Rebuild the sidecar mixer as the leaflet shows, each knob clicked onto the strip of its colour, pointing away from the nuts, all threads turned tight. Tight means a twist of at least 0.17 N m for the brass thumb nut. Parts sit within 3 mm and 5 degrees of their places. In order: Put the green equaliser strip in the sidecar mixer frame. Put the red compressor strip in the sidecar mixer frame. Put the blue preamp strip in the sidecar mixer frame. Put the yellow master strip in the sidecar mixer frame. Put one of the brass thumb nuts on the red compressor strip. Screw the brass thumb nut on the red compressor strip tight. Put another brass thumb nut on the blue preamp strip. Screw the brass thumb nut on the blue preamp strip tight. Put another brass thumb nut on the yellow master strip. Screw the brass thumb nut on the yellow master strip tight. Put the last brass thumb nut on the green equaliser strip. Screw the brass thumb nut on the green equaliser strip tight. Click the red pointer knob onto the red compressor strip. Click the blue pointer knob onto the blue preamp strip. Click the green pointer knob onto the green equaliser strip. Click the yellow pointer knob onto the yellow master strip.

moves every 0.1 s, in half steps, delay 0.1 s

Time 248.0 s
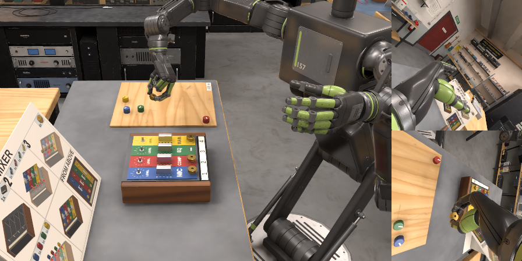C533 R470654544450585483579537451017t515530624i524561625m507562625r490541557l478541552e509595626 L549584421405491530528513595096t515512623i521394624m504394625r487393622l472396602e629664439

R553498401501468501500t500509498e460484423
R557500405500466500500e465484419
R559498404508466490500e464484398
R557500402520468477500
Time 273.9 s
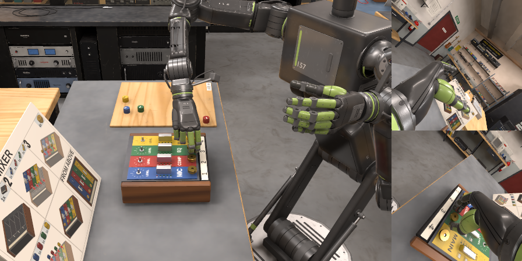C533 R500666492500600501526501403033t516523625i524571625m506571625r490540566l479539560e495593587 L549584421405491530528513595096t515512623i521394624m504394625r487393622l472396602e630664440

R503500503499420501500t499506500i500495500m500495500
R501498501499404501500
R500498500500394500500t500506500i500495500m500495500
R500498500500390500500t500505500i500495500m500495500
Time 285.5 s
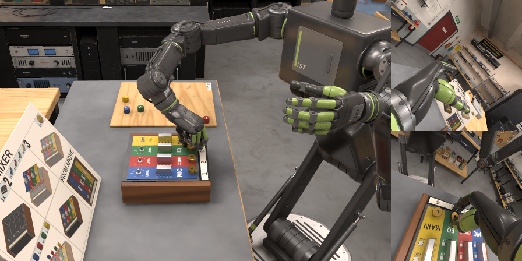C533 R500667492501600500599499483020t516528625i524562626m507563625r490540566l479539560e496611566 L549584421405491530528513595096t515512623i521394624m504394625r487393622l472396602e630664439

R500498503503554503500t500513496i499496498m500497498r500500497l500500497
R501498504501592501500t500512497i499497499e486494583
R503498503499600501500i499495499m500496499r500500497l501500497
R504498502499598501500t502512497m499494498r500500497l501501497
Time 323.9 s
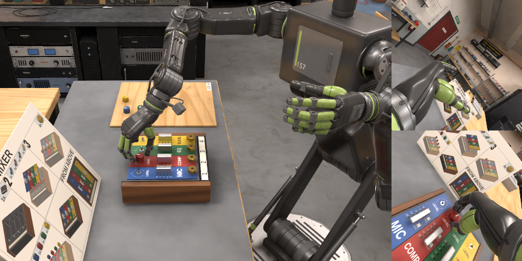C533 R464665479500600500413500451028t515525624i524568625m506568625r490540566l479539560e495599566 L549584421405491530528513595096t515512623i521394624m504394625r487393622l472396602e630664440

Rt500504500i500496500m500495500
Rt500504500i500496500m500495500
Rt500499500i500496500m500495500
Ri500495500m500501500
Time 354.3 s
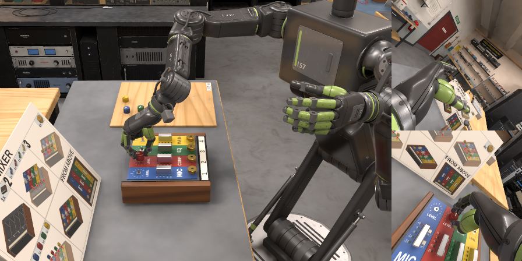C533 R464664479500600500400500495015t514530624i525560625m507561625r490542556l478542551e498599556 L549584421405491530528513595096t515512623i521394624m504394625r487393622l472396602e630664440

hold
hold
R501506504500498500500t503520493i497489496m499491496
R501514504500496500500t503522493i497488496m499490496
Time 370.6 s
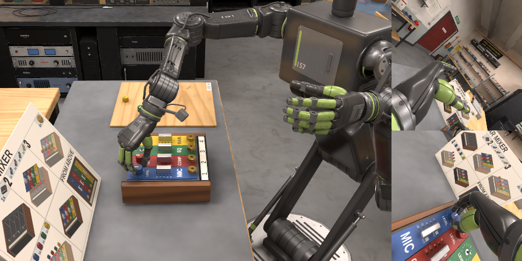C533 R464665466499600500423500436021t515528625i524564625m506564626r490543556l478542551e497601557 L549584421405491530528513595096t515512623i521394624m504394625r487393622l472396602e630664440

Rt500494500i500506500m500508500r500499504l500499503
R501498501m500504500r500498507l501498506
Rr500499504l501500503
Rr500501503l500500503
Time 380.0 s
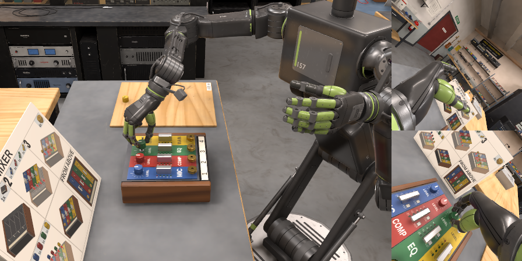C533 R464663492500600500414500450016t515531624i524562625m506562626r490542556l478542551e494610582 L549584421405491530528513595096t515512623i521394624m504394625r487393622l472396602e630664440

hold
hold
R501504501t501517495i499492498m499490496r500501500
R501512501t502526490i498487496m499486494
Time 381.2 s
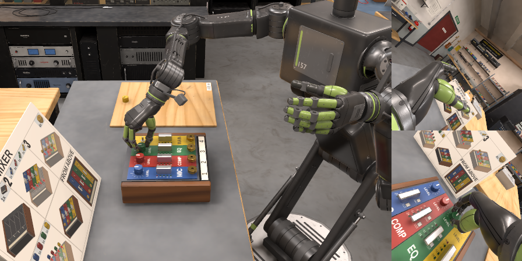C533 R463666492499600499414498450015t516531624i524561625m506561625r490543556l478542551e495611582 L550584422405491530528513595096t515512623i521394624m504394625r487393622l472396602e629664440

hold
R504514504
R504504504t502529489i498488496m499487495
R503500503t502526490i498489496m499487495
R503496503t502525491
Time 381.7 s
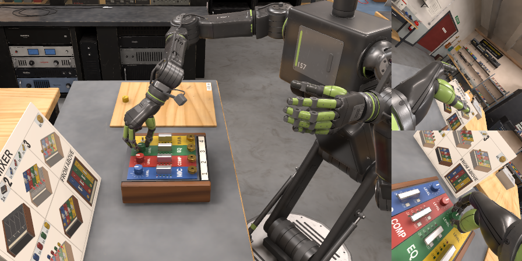C533 R463666492499600499414499450015t516531624i524561625m506561625r490543556l478542551e494610582 L549584421405491530528513595096t515512623i521394624m504394625r487393622l472396602e629664440

R504492504i497490497m500488495
R503490503t502524492
Rt502521493i498491497m500489495
Rt502523492i498489496m500488495
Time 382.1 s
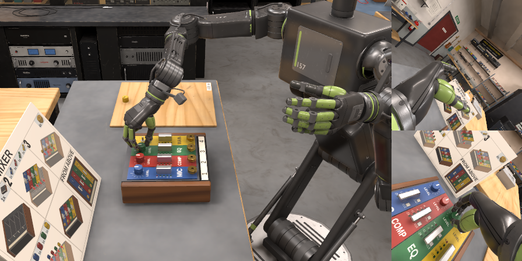C533 R464666492500600500414500450015t516532624i524561625m505561626r490543556l478542551e494610582 L549584421405491530528513595096t515512623i521394624m504394625r487393622l472396602e629664440

hold
Rt502522492
Rt501517494i498492497m500491496
Rt500506499i499497500m500497499
Rt500499500i500501500m500501500
Rt500497500i500503500m500503500
Rt500495499i500505499m500505499
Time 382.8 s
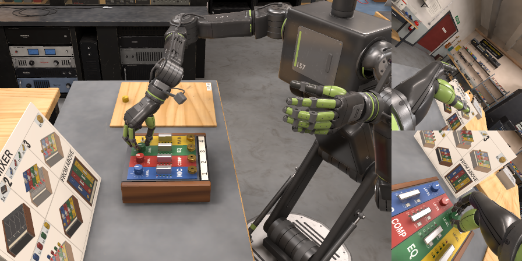C533 R464665492500600500414500450018t515530625i524563626m505563626r490543556l478542551e494610582 L549584421405491530528513595096t515512623i521394624m504394625r487393622l472396602e630664440

Rt500490499i500510499m500509499r500499502l500499504
Rt500493500i500508500r500498506l500499503
Rt500496500i500504500m501504500r500499504l501498506
Rl500499503
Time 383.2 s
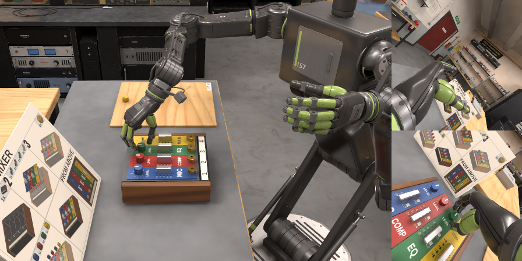C533 R464665492500600500414500450036t515522624i524572625m505572625r490541560l478541554e494610582 L549584421405491530528513595096t515512623i521394624m504394625r487393622l472396602e629664440

R503498503t500501500i500499500r500500502l500500503
R503496503l500500502
R501494501r500500502
R500488503r500500502
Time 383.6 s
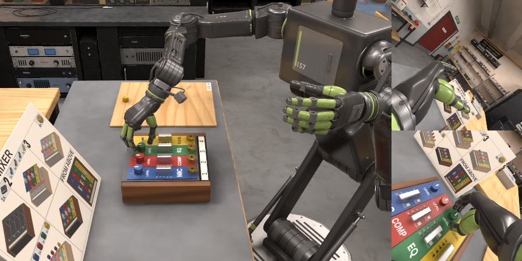C533 R464665492500600500414500450035t515522624i524572625m506572625r490541562l478540558e494610582 L549584421405491530528513595096t515512623i521394624m504394625r487393622l472396602e629664440

R499468514498498504500r500500502l501500501
R495452534494496508500t500499500i500501500
R487458569488492519500r500500502
R479474602484490528500r500499501
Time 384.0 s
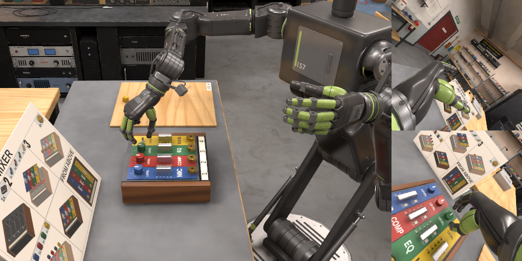C533 R463659495497600498414496448035t515522624i524572625m506572625r490541565l479539559e494608587 L549584421405491530528513595096t515512623i521394624m504394625r487393622l472396602e629664440

R477488618487488528500r500499501e536496632
R477494618495486524500
R476496613501486516500
R474496612507488507500
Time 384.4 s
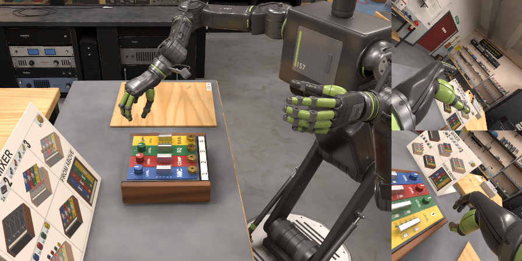C533 R457655519477597489422475442036t515521624i524572625m506572625r490540566l479540559e502607614 L549584422405491530528514595096t515512623i521394624m504394625r487393622l472396602e629664440

R472496612510488505500
R472498612511488503500
R472500612510488502500
R472500612510488502500
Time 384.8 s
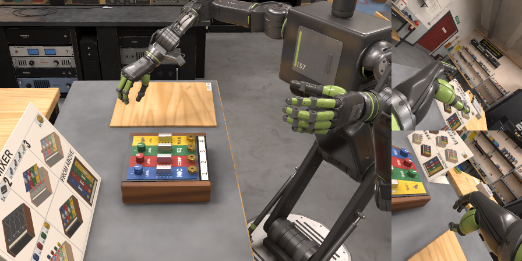C533 R450655544474596493430475433036t515521624i524572625m506572625r490540566l479540559e514604632 L549584421405491530528513595096t515512623i521394624m504394625r487393622l472396602e629664440

R472504612511488501500
R472508612511488498500
R470516610511488488500
R469524609508486476500
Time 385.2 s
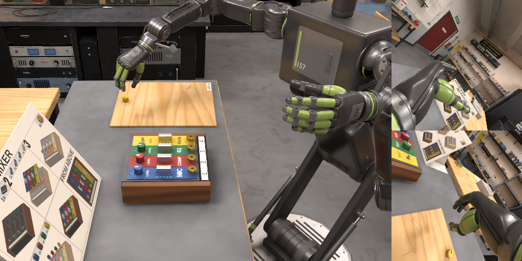C533 R443656569474597498436481426036t515521624i524572625m506572625r490540566l479540559e524603642 L549584422405491530528514595096t515512623i521394624m504394625r487393622l472396602e629664440

R471538602506486471500
R474550588503488470500
R483556559500492479500
R493554531499494490500e476506479
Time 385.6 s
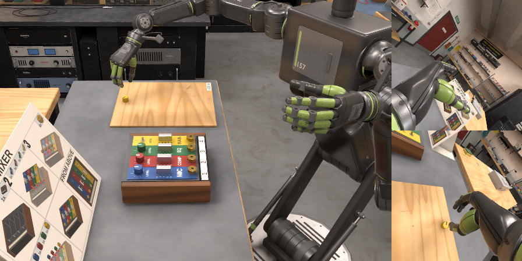C533 R437665592495600501441497420036t515521624i524572625m506572625r490540566l479540559e521604640 L549584422405491530528513595096t515512623i521394624m504394625r487393622l472396602e629664440

R499532511502498496500m500501500
R501506504
R503498500500500500500
R503496500
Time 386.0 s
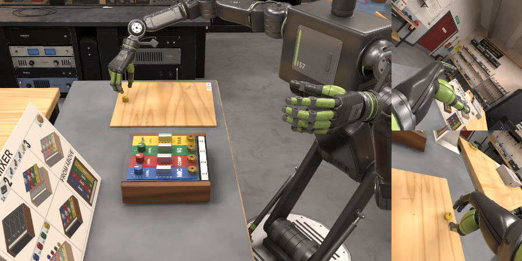C533 R436673596500600500442500418036t515521624i524573625m506572625r490540566l479540559e518605636 L549584422405491530528513595096t515512623i521394624m504394625r487393622l472396602e630664440

hold
hold
hold
R503496497
hold
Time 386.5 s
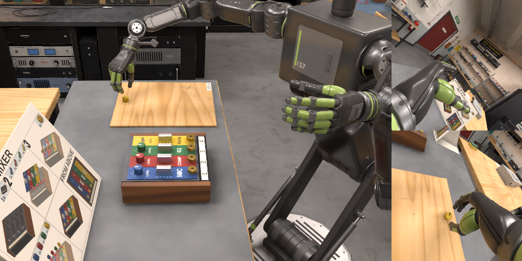C533 R436673596500600500443500418036t515521624i524573625m506573625r490540566l479540559e518605636 L549584422405491530528513595096t515512623i521394624m504394625r487393622l472396602e630664440

hold
hold
R502516493
R502534487t500505500i500496500m500495500
R502538490
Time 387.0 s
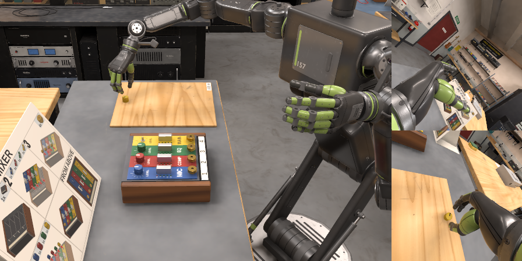C533 R436676595500600500443500418036t515521624i524572625m506573625r490540566l479540559e517606635 L549584422405491530528514595096t515512623i521394624m504394625r487393622l472396602e630664440

R502532496i500496500m500495500
R503518500t500504500i500496500m500495500
Rt500504500i500496500m500495500
Rt500504500i500496500m500495500
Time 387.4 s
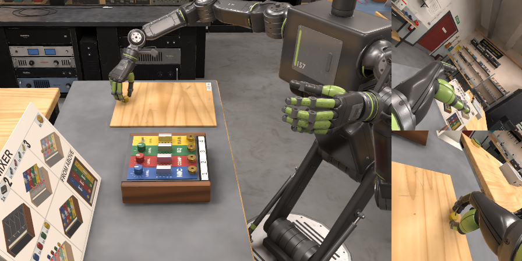C533 R436682594500600500443500418025t515527624i524568625m506567625r490540566l479540559e516607634 L549584422405491530528513595096t515512623i521394624m504394625r487393622l472396602e630664440

Rt499504500i500496500m500495500
Rt499499500i500496500m500499500
Ri500496501
Ri499498500
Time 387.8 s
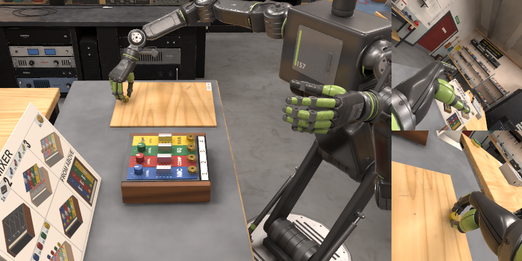C533 R436682594500600500443500418019t515528625i524562625m506563626r490540566l479540559e516607634 L549584422405491530528514595096t515512623i521394624m504394625r487393622l472396602e630664440

Rt501508498i499499499m500496498
R501492499t501512497i499498498m500495498r500500497l500500497
R501466499t501509498i500499499m500496499
R503436497t501508498i500497499m500495499r500500497
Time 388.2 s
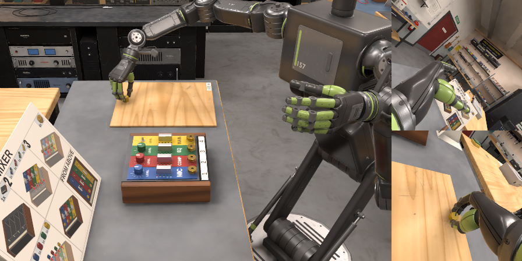C533 R436682594500600500443500418017t515530624i524562625m507562625r490540565l479540558e516607634 L549584422405491530528513595096t515512623i521394624m504394625r487393622l472396602e630664440

R506410495501502501500t501509498i499496499m499494498r500500497l501500498
R509398486501504504500t500510498i499495499r500500497l501501498
R519418458501516513500t500511497m499494497r500500497l501501498
R529446425499526523500t500512497r500500497l500500498
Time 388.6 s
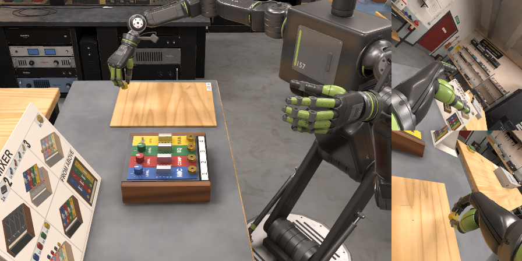C533 R437662591497600501440499420017t515530624i524562625m506562625r490540561l479540555e521602640 L549584422405491530528514595096t515512623i521394624m504394625r487393622l472396602e630664440

R534466410496530522500t501513496i499494498m500493497l500500498
R533478408492530518500t501514496r500501498l500500498
R532486404489532512500l500501498
R534490397487534506500t500514496r499501498
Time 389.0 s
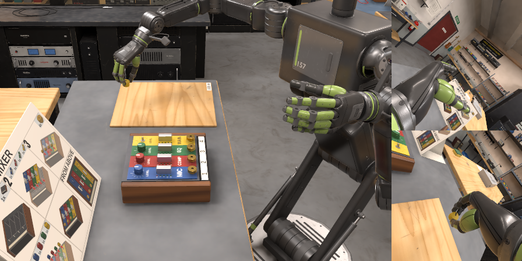C533 R442656575483599500427487433016t515531624i524562625m506562625r491540558l479540553e524602642 L549584422405491530528514595096t515512623i521394624m504394625r487393622l472396602e630664440

R534492394486536502500r499501499
R534494394489536499500e443502443 Le499500499
R534496394489536497500
R534494394487538498500r500502499l500501500
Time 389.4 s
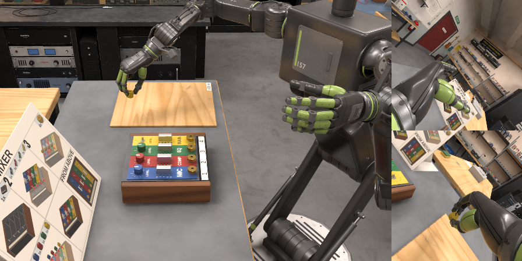C533 R449655551480598496413480456016t515531624i524562625m506562625r490541557l479541551e514603633 L549584422405491530528513595096t515512623i521394624m504394625r487393622l472396602e629664440

R537500394489538494500
R534498394491536490500
R531502394495536486500e446500368
R530502392502536479500e455494355
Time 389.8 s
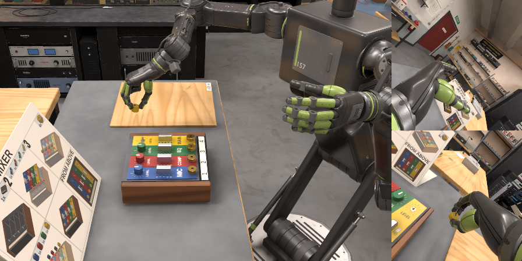C533 R457655525484598492402484487016t515531624i524562625m506562625r490543556l478542551e498605605 L549584422405491530528513595096t515512623i521394624m504394625r487393622l472396602e629664440

R526504404507532478500
R524508422509526481500
R517508453509516486500
R508502482
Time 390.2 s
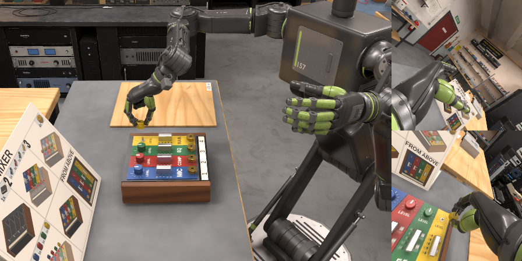C533 R463657505499600500400499508016t515531624i524562625m506562625r490543556l478542551e494606580 L549584421405491530528513595096t515512623i521394624m504394625r487393622l472396602e629664440

hold
hold
hold
hold
